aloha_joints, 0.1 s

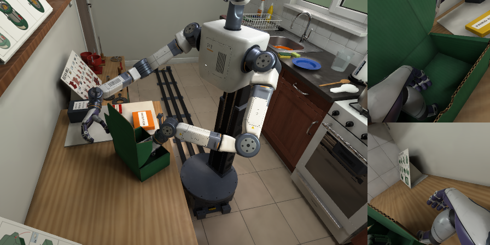R joints 47 30 -44 54 115 -47 -5, 692 -143 963, -12 88 -47, 99 14 0, 64, tips 15 8 124, 21 87 125, 4 87 125, -13 87 121, -27 89 109. L joints 38 24 -59 94 28 -62 38, 554 17 868, -3 -11 -99, -93 37 -1, 41, tips 15 -18 124, 21 -75 125, 4 -73 125, -13 -76 122, -28 -77 110. Torso joints 781. Base. Camera 886 635 1654, -52 -57 -64, -77 64 5
[0.670, 0.412, -1.027, 1.647, 0.485, -1.076, 0.669, 0.42, 0.015, -0.018, 0.124, 0.021, -0.075, 0.125, 0.004, -0.073, 0.125, -0.013, -0.076, 0.122, -0.028, -0.077, 0.110, 0.827, 0.521, -0.771, 0.944, 2.008, -0.823, -0.092, 0.66, 0.015, 0.008, 0.124, 0.021, 0.087, 0.125, 0.004, 0.087, 0.125, -0.013, 0.087, 0.121, -0.027, 0.089, 0.109, 0.781, 0.000, 0.000, 0.000]

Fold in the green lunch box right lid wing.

[0.666, 0.410, -1.030, 1.625, 0.502, -1.071, 0.662, 0.47, 0.015, -0.019, 0.125, 0.021, -0.075, 0.125, 0.003, -0.082, 0.129, -0.013, -0.075, 0.122, -0.027, -0.078, 0.110, 0.773, 0.578, -0.781, 1.073, 1.983, -0.754, -0.011, 0.68, 0.015, 0.007, 0.124, 0.021, 0.087, 0.125, 0.004, 0.087, 0.125, -0.013, 0.087, 0.121, -0.028, 0.090, 0.109, 0.780, 0.000, 0.000, 0.000]
